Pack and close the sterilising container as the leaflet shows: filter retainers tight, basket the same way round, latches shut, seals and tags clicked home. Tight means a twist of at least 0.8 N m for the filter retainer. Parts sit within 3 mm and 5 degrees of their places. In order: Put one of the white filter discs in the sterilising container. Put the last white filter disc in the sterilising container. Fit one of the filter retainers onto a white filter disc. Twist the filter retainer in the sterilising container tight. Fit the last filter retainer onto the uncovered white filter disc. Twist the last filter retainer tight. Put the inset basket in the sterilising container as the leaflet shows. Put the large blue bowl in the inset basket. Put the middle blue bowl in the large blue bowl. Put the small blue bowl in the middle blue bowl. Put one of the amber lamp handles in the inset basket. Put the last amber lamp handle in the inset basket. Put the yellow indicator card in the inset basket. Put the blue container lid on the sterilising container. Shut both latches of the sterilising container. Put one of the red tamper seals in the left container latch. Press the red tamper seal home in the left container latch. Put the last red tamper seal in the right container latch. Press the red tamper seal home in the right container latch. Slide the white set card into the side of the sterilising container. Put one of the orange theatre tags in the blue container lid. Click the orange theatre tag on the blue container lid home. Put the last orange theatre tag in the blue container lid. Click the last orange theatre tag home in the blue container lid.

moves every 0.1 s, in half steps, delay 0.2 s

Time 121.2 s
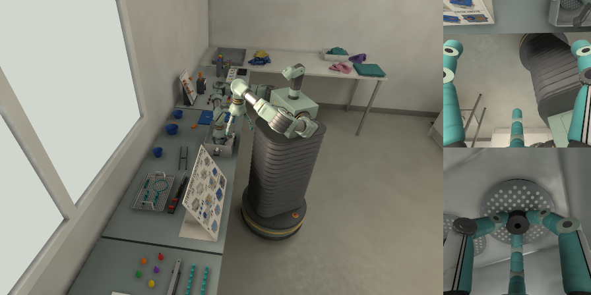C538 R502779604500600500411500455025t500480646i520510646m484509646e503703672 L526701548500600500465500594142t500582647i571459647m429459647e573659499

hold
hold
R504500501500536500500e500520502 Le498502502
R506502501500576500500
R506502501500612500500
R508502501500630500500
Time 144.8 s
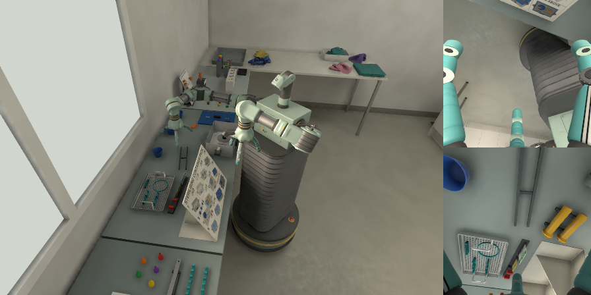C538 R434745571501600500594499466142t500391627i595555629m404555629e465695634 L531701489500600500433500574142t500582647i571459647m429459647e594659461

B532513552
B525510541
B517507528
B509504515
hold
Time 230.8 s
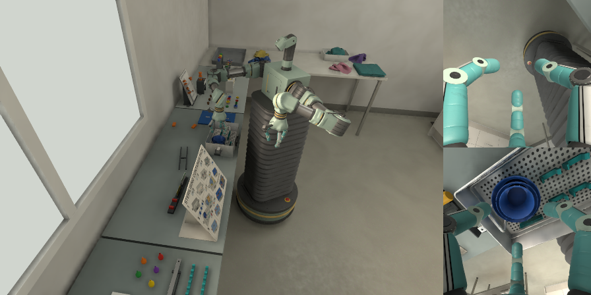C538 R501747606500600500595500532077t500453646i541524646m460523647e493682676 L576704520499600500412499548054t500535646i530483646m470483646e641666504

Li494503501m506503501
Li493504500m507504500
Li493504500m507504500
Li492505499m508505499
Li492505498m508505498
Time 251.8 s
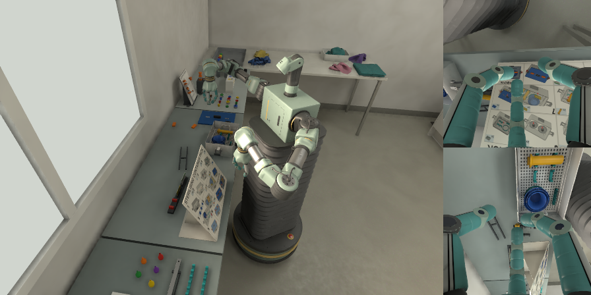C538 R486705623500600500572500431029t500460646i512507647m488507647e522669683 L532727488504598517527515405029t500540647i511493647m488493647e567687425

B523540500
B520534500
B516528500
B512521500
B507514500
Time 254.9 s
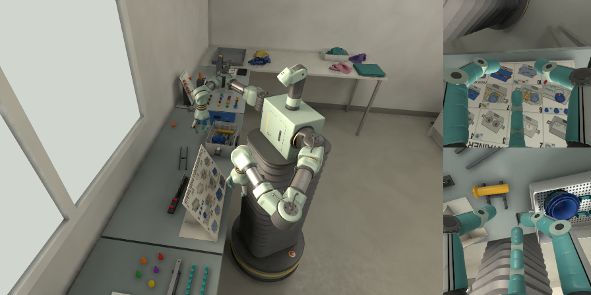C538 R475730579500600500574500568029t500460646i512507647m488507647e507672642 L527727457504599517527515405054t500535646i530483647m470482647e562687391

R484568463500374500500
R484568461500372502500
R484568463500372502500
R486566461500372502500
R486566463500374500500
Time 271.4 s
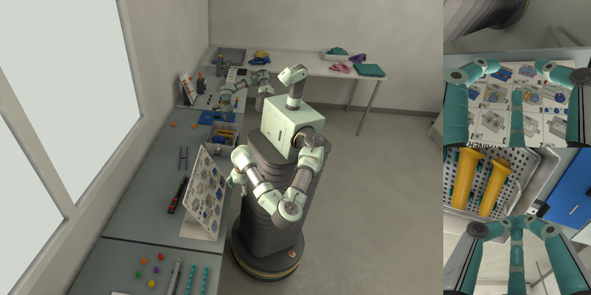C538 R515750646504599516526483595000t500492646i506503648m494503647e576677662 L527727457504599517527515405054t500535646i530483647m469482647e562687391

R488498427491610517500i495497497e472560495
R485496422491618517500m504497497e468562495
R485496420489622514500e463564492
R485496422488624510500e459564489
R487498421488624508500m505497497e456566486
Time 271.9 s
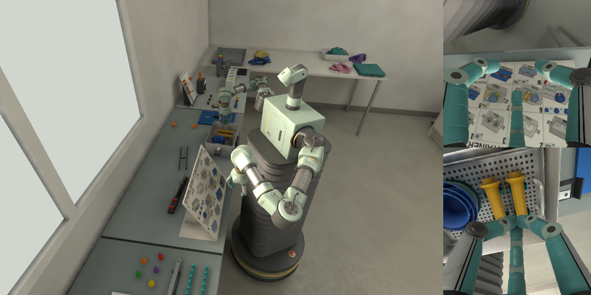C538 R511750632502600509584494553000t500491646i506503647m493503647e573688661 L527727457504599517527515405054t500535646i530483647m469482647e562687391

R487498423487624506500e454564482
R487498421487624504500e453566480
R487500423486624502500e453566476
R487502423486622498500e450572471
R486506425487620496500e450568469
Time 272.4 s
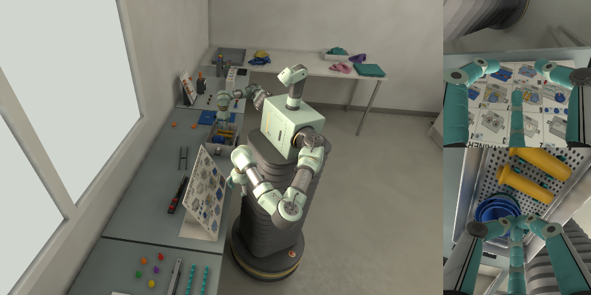C538 R508751615500600498593500464000t500492646i506503647m493503647e564702659 L527727457504599517527515405054t500535646i530483647m469482647e562687391

R486508427485618493500e452548474
R488512429485616491500e457528481
R490512441487600492500e461484502
R493510454491578492500e462432522
R496508463491562494500e462400532
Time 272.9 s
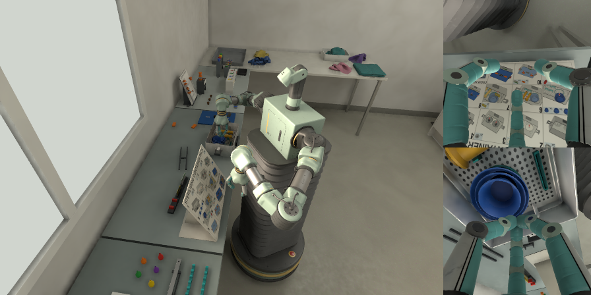C538 R504753599498599489531490406000t500492646i506503647m493503647e554714653 L527727457504599517527515405054t500535646i530483647m469482647e562687391

R498506465491554494500e459400526
R499506467491548494500e459422513
R498502475493538495500e464442506
R501500484494524497500e477464502
Re490484500
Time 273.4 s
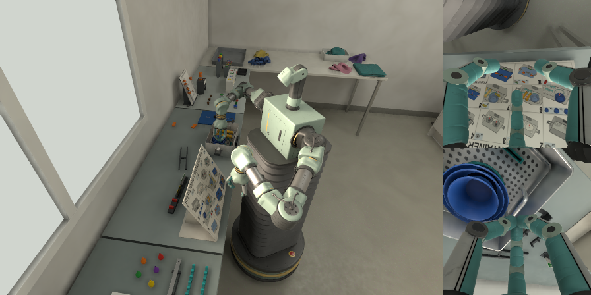C538 R503755591497599484487484402000t500492646i506503647m493503647e546698658 L527727457504599517527515405054t500535646i530483647m469482647e562687391

R502498498
R502498500500500500500
hold
hold
R502506500
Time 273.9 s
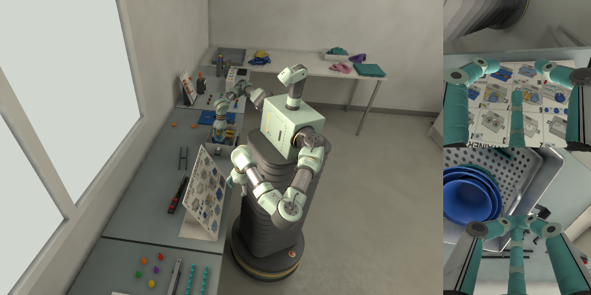C538 R503755589497598483480482404000t500492646i506503647m493503647e544693658 L527727457504599517527515405054t500535646i530483647m469482647e562687391

R502516500e488482500
R502522502502500502500e484470501
R504524503e480464501
R502524500e478470498
R502522500e480476499
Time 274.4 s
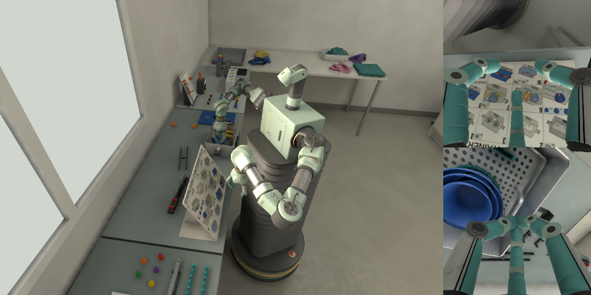C538 R502759590497599483480483404000t500492646i506503647m493503647e542691658 L527727457504599517527515405054t500535646i530483647m469482647e562687391

R502514498
Rt500505497i490493494m510494495
Rt500506497i488492493m511492494
Rt500507497i487492493m513492493
Rt500509497i486491492m514491492
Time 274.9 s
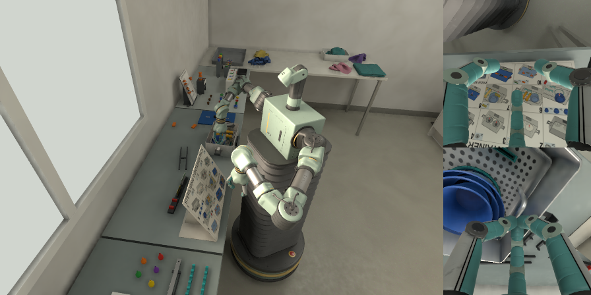C538 R502762590496599484480483403000t500492645i506504647m494504647e540687658 L527727457504599517527515405054t500535646i530483647m469482647e562687391

R504504501t500510496i485491491m515491491
R506506503i483490490m516490490
R506506503t500511495i482489489m517489489
Rt500512495i481488488m519488488
Rt500513494i480488486m520488487
Rt500513493i479487485m521487485
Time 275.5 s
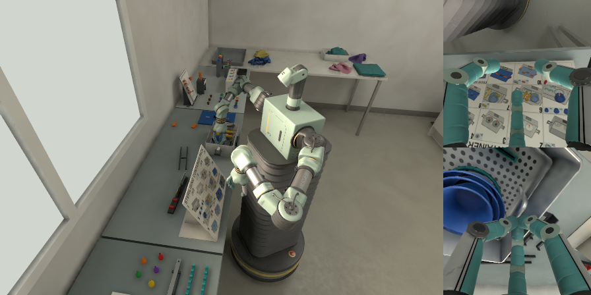C538 R502762590496599484480483403000t500493646i505504648m494504648e540687658 L527727457504598517527515405054t500535646i530483647m469482647e562687391

R506506501t500514492i478486484m522486484
Rt500515492i477486483m523486483
R506504501t500516491i476485482m524485482e494492499
R506490501i475484481m524485481e498488502
R506472501t500517490i474484480m525484480e500484502
R504454501t500518489i473483478m526483478e504486503
R504444501t500516490i476486480m524486481e502484500
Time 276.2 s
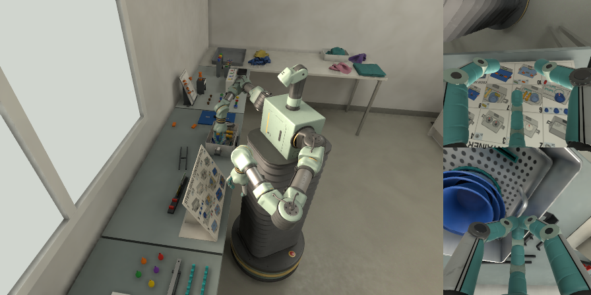C538 R503761590496599483480483404000t500494646i505504649m495505648e540686658 L527727457504598517527515405054t500535646i530483647m469482647e562687391

R504446499t500517490m525486480e502484502
R504454499t500518489i475485479m525485479e500484502
R502470498i474485478m526485478e496490499
Rt500519488i473484477m527484477e494492499
Rt500520487i472484476m528484476
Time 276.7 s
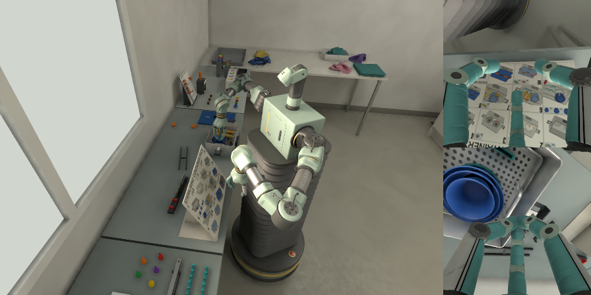C538 R503752590496599483480483404000t500494646i505503648m495503648e542683659 L527727457504599517527515405054t500535646i530483647m469482647e562687391

Rt500517489i475485479m525485479
Rt500511493i483490487m517490487
R501498496500498500500t500507496i488492491m512492491
R485498483502490502500t500502497i494495493m506495493
R465496466504480503500t500493499i505502497m495502497
R435496438505466505500t500487500i512506499m487506499
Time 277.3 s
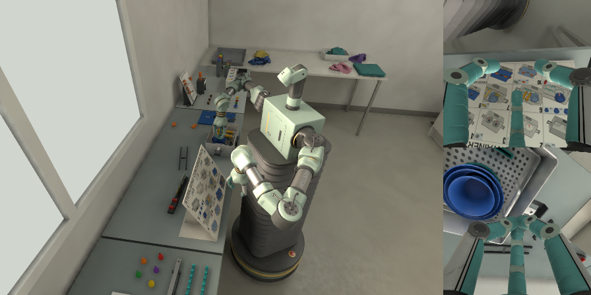C538 R503750590496599483480483403000t500493646i506503648m495503648e542683659 L527727457504599517527515405054t500535646i530483647m469482647e562687391

R413498416507454505500t500487501i512506500
R397498402507444507500
R394498395507442507500t500497501m496503501
R394496393507440507500t500500501i501501501m499501501
R396496393507440507500
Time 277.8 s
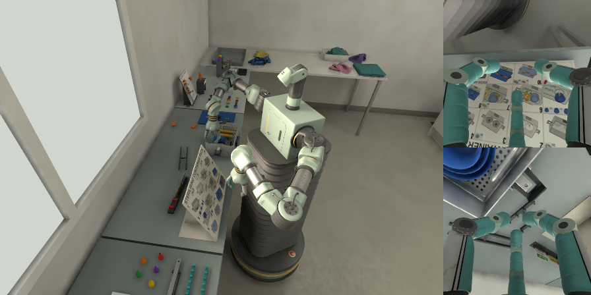C538 R488750577497599487507487401023t500480646i517508646m483508646e516674648 L527727457504599517527515405054t500535646i530483647m469482647e562687391

R397496391507440505500t500501500m501500500
R399496388507440505500i499500500
R409498379507440505500t500501500
R420502373507438505500t500501500i498500500m501500500
R437512366508438503500i499500500m501500500
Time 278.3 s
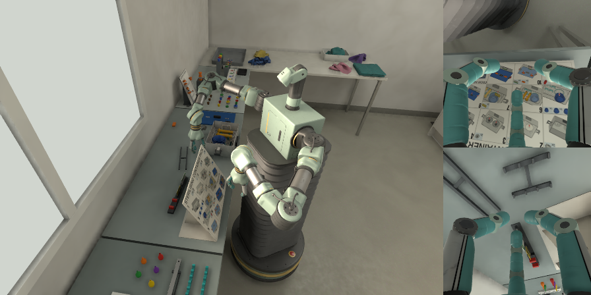C538 R465750554499600491550493414024t500480647i518509647m482509647e489667621 L527727457504599517527515405054t500535646i530483647m469482647e562687391

R452524362508438503500
R467536359506438503500
R477542360506440503500
R484544367504444501500
R487542382504448501500
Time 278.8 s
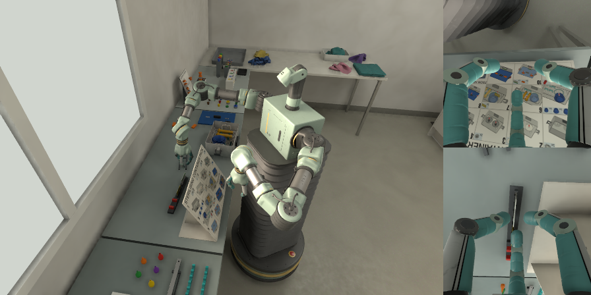C538 R450754525500600497584499445023t500481647i517509647m483509647e476668587 L527727457504599517527515405054t500535646i530483647m469482647e562687391

R491534409504460501500
R496522437502472502500
R499510467500484502500
hold
R500498500
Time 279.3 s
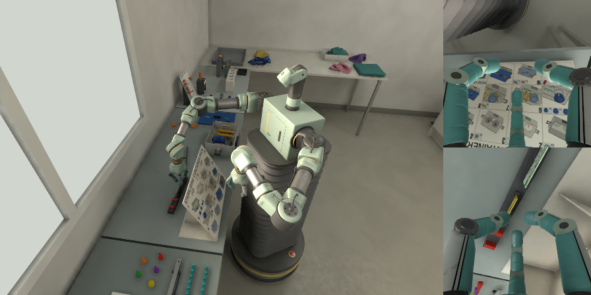C538 R447763501500600501597500478023t500481647i517509647m483509647e475676560 L527727457504598517527515405054t500535646i530483647m469482647e562687391

hold
hold
hold
hold
hold
hold
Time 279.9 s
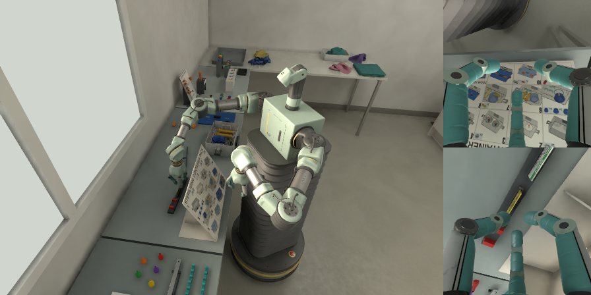C538 R447764499500600500598500481023t500481647i517509647m483509647e475677558 L527727457504598517527515405054t500535646i530483647m469482647e562687391

hold
R497516504500502500500
R493536505
R493548503
R495548503
R498540502
R502534502
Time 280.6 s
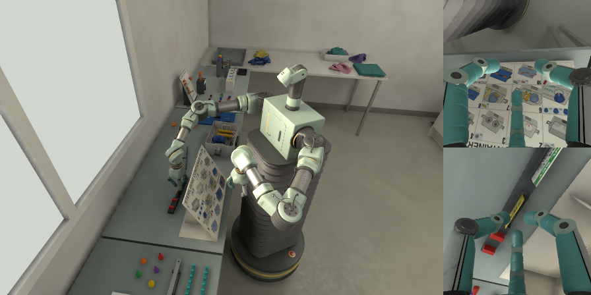C538 R445770499500600500598500480023t500481647i517509647m483509647e475680557 L527727457504598517527515405054t500535646i530483647m469482647e562687391

R504522503
hold
hold
hold
Rt500504500i496498500m504498500
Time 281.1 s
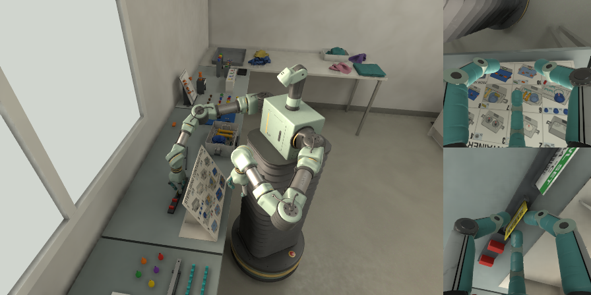C538 R445776500500600500598500480023t500481647i517509647m483509647e476685555 L527727457504598517527515405054t500535646i530483647m469482647e562687391

Rt500505500i495497500
Rt500505500i495497500m505498500
Rt500505500i495497500m505498500
Rt500505500i495497500m505497500
Rt500505500i494497500m505497500
Rt500505500i494497499m505497500
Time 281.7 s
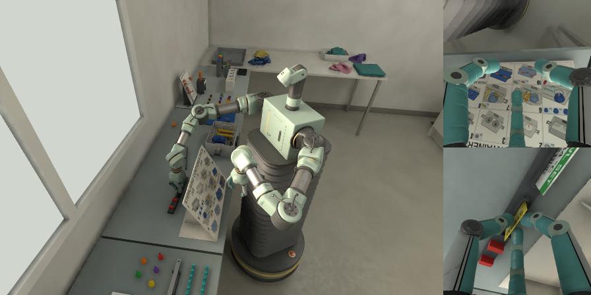C538 R445776500500600500598500480010t500487647i511506647m489507647e476686555 L527727457504598517527515405054t500535646i530483647m469482647e562687391

Rt500500499i498499499m505497500
Rt500502499i497498498m502498499
Rt500506497i493495496m506496496
Rt500510495i488493492m510493492
Rt500512494i485491490m514492490
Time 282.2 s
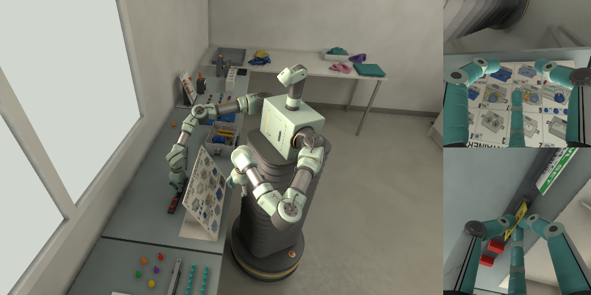C538 R445776500500600500598500480002t500489647i507505647m493504647e476685555 L527727457504598517527515405054t500535646i530483647m469482647e562687391

Rm513492491
Ri487492492
R502494500
R502482500
R502466500i486491491
R502450502
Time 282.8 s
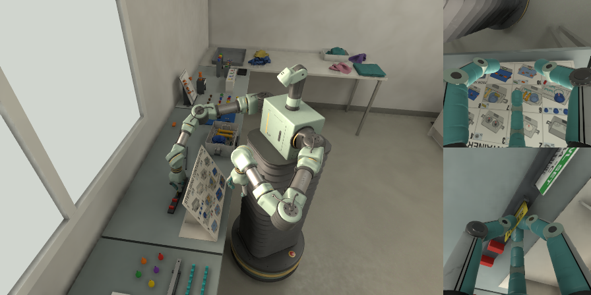C538 R445776500500600500598500480000t500491646i506504646m494504646e476685555 L527727457504598517527515405054t500535646i530483647m469482647e562687391

R502438502
R504420503
R502402502
R502392502
R504396503
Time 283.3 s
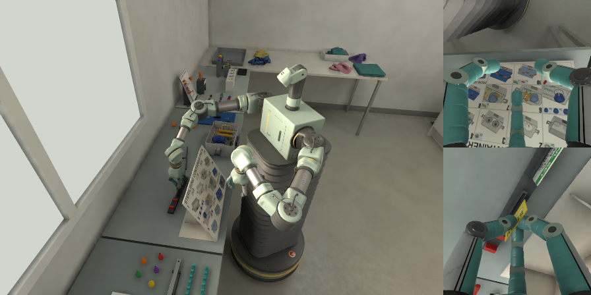C538 R445766499500600500598500480000t500491646i506504646m494504646e475678557 L527727457504598517527515405054t500535646i530483647m469482647e562687391

R504414503
R502438502
R502464502
hold
hold
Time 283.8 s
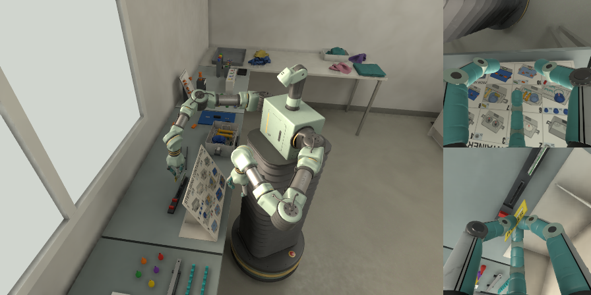C538 R445746499500600500598500480000t500491646i506504646m494504646e475665560 L527727457504598517527515405054t500535646i530483647m469482647e562687391

hold
hold
B496494495
B488485488
B479475479
B471466472
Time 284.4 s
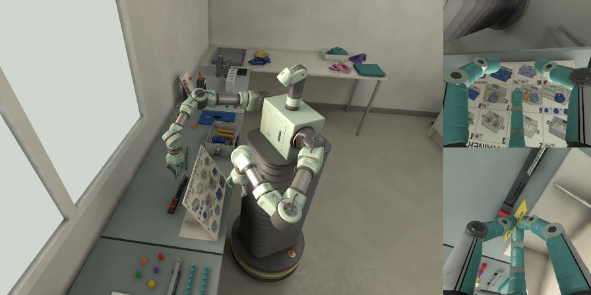C538 R445744500500600501598500480000t500491646i505504646m494504646e476664562 L527727457504598517526516405054t500535646i530483647m469482647e562687392

B465458466
B461454463
B459453461
B460454461
B463457464
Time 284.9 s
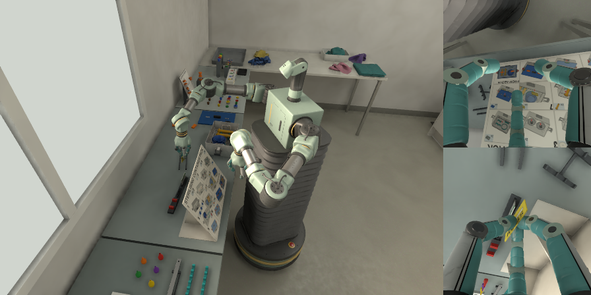C538 R452744542500600500595500469000t500491646i505504646m494504646e489664599 L529727490506599516516515402054t500535646i530483647m469482647e555687420

B469463469
B475470475
B483479483
B492490492
hold
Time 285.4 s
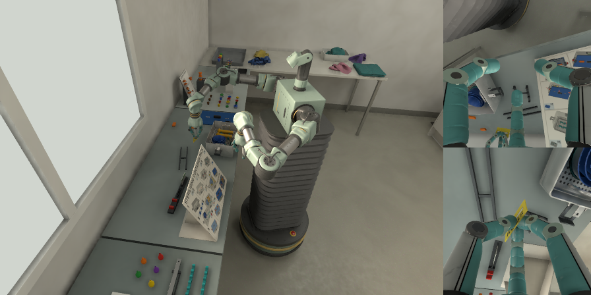C538 R465744587500600500591500457000t500491646i505504646m494504646e509664637 L535727526508599515503515401054t500535646i530483647m469482647e553687452

hold
hold
hold
hold
hold
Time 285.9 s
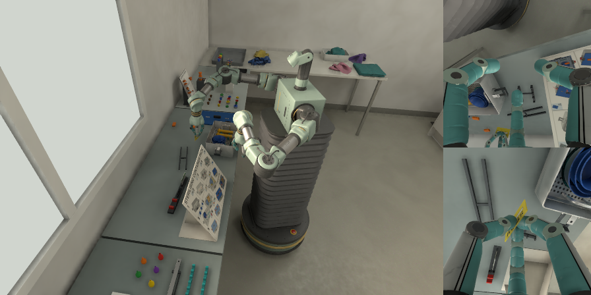C538 R466745589500600501590500456000t500491646i505504646m494504646e511664641 L535727527509598516502516401054t500535646i530483647m469482647e553687456

hold
hold
hold
hold
hold
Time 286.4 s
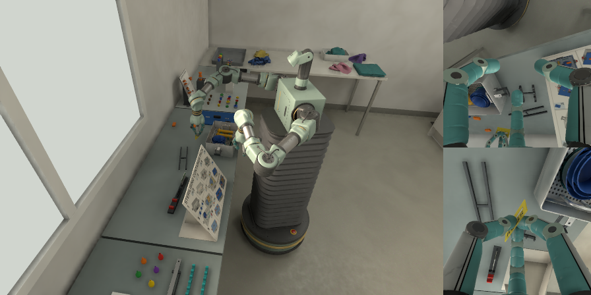C538 R467744591500600500590500456000t500491646i505504646m494504646e512664642 L536727529508599515502515401054t500535646i530483647m469482647e553687456

hold
R527496508500498500500
R551498514500494498500
R586498521500488498500
R611498526498484498500
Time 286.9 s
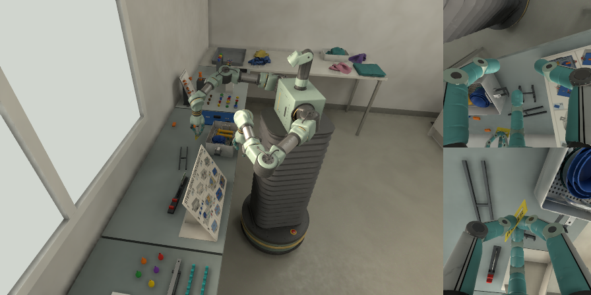C538 R468744590500600500590500456000t500491646i505504646m494504646e512664642 L536727529508598515502515401054t500535646i530483647m469482647e553687456

R629498531498482496500
R637498532498482496500
R639502532500482496500
R637506532500482496500
R629512529499484494500
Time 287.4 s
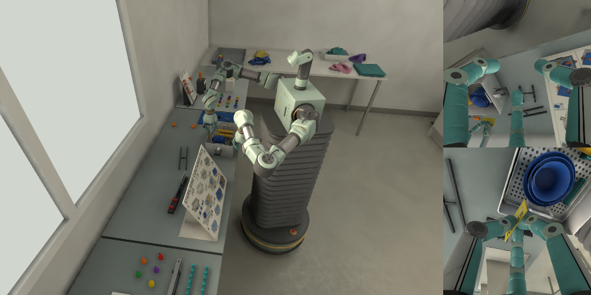C538 R491745596502600499594498467000t500491646i505504646m494504646e515660657 L536727529508598515502515401054t500535646i530483647m469482647e553687456

R617514526497486494500
R592514520498488496500
R568510516e505506514
R539504509500494498500
hold
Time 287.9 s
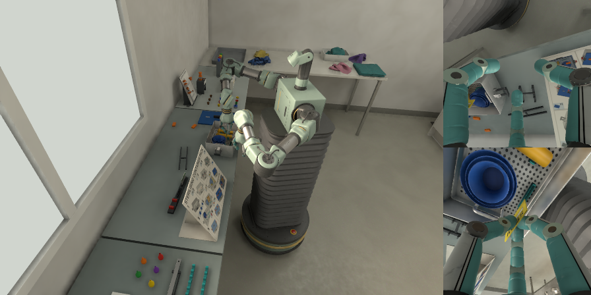C538 R517747602504600499597496478000t500491646i505504646m494504646e519661667 L536727529508598515502515401054t500535646i530483647m469482647e553687456

hold
hold
hold
R502514502492502503500t500510495i488492492m511493493
R504534504485502507500t500508496i490493493m509494494
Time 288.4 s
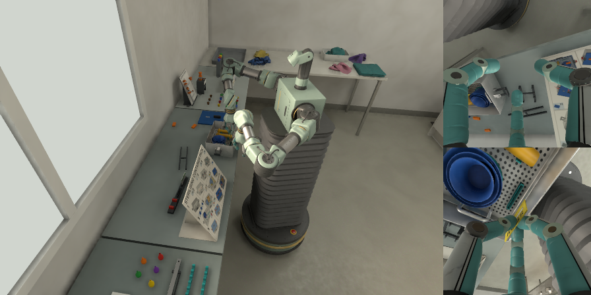C538 R522748603505600499598495480000t500491646i505504646m494504646e520661668 L536727529508598515502515401054t500535646i530483647m469482647e553687456

R507560507479502510500t500507497i491494495m508495495
R507574507477502510500t500506497i492495495m507496495
R505572506i493495496m506496496
R504558504t500506497
R502540500496500502500t500505498i493496496m506496497
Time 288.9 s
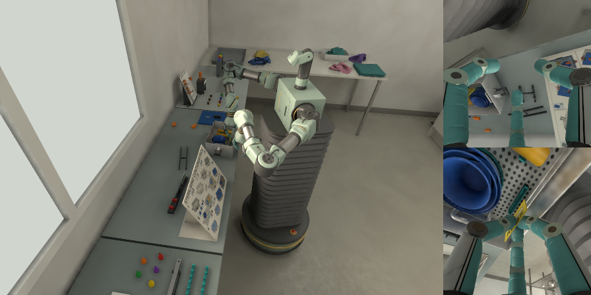C538 R522759603500599487598497480000t500491647i506504646m493504646e522670674 L536727529508598515502515401054t500535646i530483647m469482647e553687456

R502526500i494496496
R504514502m505497497
R505504508
R505500510
R505498510502500500500i494496497
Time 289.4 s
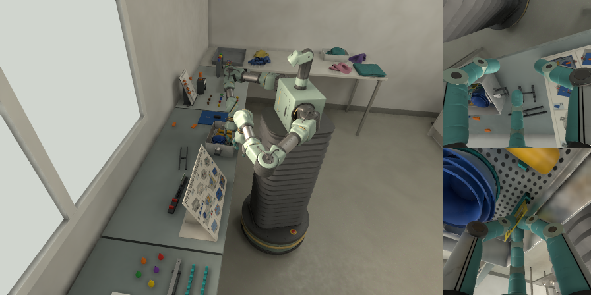C538 R522766603499599484598498479000t500491647i506504646m493504646e523678676 L536727529508598515502515401054t500535646i530483647m469482647e553687456

R502500504510500497500e486490475
R502502498520500496500
R499504490526500496500
R501504488528500496500
R501504490520500496500
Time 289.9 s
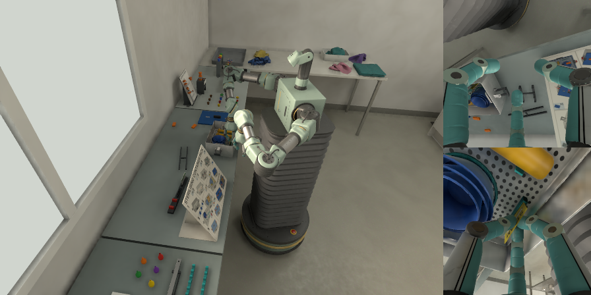C538 R522767605500600491598498479000t500491647i506504647m493504646e522677674 L536727529508599515502515401054t500535646i530483647m469482647e553687456

R501502494
hold
hold
hold
hold
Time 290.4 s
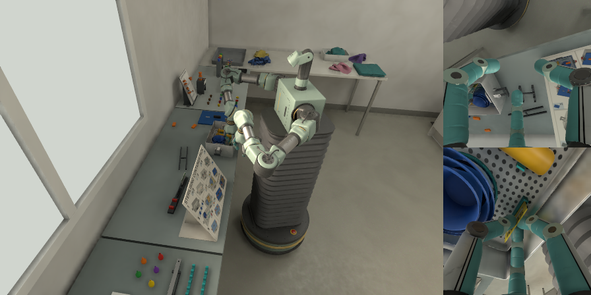C538 R522768603502600502598498479000t500491647i506504647m493505646e517675664 L536727529508598515502515401054t500535646i530483647m469482647e553687456

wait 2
Rt500504498i496497497m504497498
Rt500501499i499499499m501499499
Rt500499500i501500500m499500500
Rt500498500i502501500m498501500
Rt500497500i503502500m497502500
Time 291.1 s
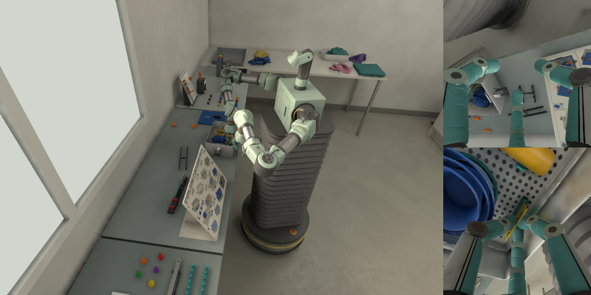C538 R522768603502600502598498479001t500490647i506505647m493505646e517675664 L536727529508598515502515401054t500535646i530483647m469482647e553687456

Rt500496500i504502500m497502500
Rt500497500
Rt500499500m498501500
R504498502500500498500m498501500
R504498504497500488500i501502500
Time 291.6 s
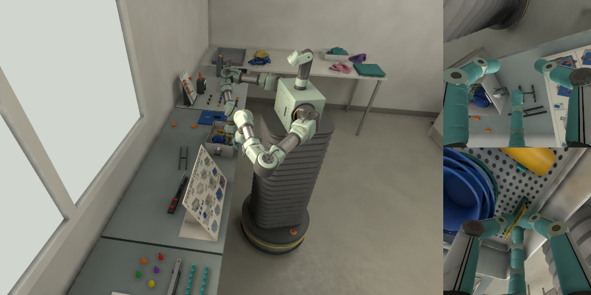C538 R522768603502600501598498479009t500486647i509506647m490506646e517675664 L536727529508598515502515401054t500535646i530483647m469482647e553687456

R507498505494500478500
R507498507491500471500
R509498507489500471500
R507498505492500479500m501500500
hold
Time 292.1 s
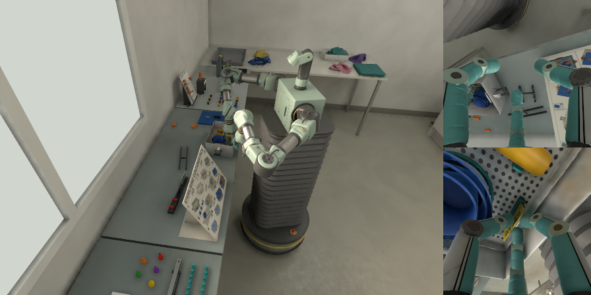C538 R523768604513599499597487479011t500486647i510507646m488507646e518676666 L536727529508598515502515401054t500535646i530483647m469482647e553687456

R502494500
R502488500i501501501
R502472500500500504500
R502456498501500508500e500464500 Le498500502
R500432496504500518500
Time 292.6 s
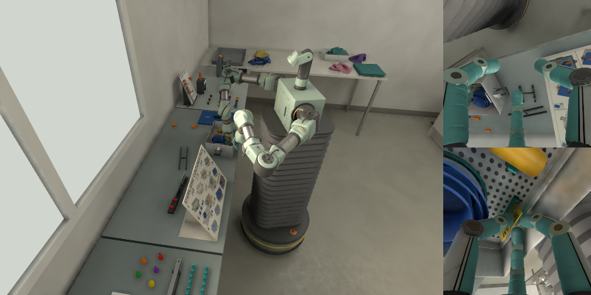C538 R523768604523597495595477480011t500486647i511507646m489507646e519677669 L536727529508598515502515401054t500535646i530483647m469482647e553687456

R499416494506500526500i499500500
R497418494506500526500i501500500
R497434494504502522500m499500500
R500462498
Ri500499499
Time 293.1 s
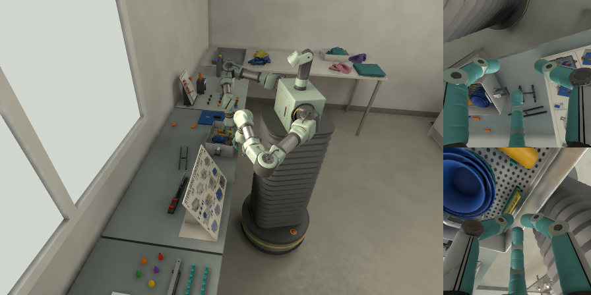C538 R523754603510600498597490480011t500486647i511508647m489507646e519666668 L536727529508598515502515401054t500535646i530483647m469482647e553687456

hold
hold
hold
R504518502500498498500
R505540506499498494500
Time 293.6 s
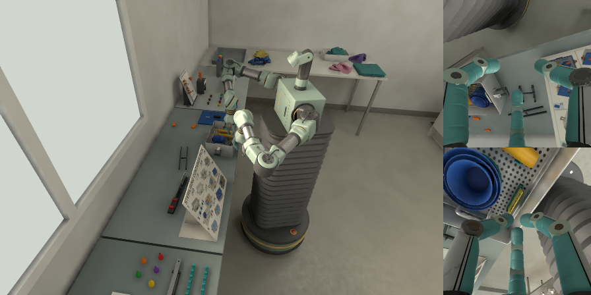C538 R522750603504600499598495479012t500486647i511507646m488507646e520662668 L536727529508598515502515401054t500535646i530483647m469482647e553687456

R507562507499500490500
R505570510497500488500
R505566508497500490500
R505554508497500492500
R504540504
